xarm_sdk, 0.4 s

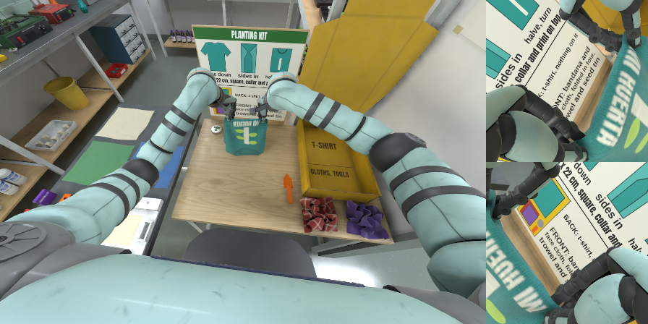R 561 -5 1042, 0 0 -100, 96 29 0, 2, tips 14 28 105, 19 42 105, 4 43 106. L 555 115 1042, 1 0 -100, -92 39 -1, 2, tips 13 -31 106, 19 -44 106, 3 -47 105. Base. Head 7 55. Camera 79 10 1479, 54 7 -84, 12 -99 0
right.set_servo_cartesian([561.2, -5.2, 1042.0, 179.9, 0.0, 107.1])
right.set_gripper_position(18)
right.move_thumb(13.8, 28.1, 105.3)
right.move_index(19.1, 42.2, 105.4)
right.move_middle(3.8, 42.6, 105.7)
left.set_servo_cartesian([555.1, 115.3, 1042.0, -179.6, 0.0, -112.7])
left.set_gripper_position(20)
left.move_thumb(12.7, -31.1, 105.7)
left.move_index(19.3, -44.4, 106.1)
left.move_middle(2.9, -46.8, 105.1)
base.move(0.0, 0.0, 0.0)
head.move(6.7, 55.4)

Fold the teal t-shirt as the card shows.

right.set_servo_cartesian([566.9, -46.3, 1078.5, 180.0, 0.0, 109.8])
right.set_gripper_position(0)
right.move_thumb(14.3, 47.2, 98.6)
right.move_index(16.7, 32.3, 101.5)
right.move_middle(4.1, 36.6, 102.6)
left.set_servo_cartesian([556.1, 74.2, 1078.6, -179.8, 0.0, -110.4])
left.set_gripper_position(0)
left.move_thumb(14.2, -52.3, 97.7)
left.move_index(16.4, -30.6, 100.3)
left.move_middle(3.5, -42.0, 102.6)
